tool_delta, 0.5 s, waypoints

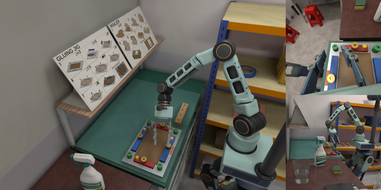R 76 853 697, -10 67 -73, -99 0 13, 49. Base. Camera 1010, -2 62 79, 100 3 0

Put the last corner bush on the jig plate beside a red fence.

done
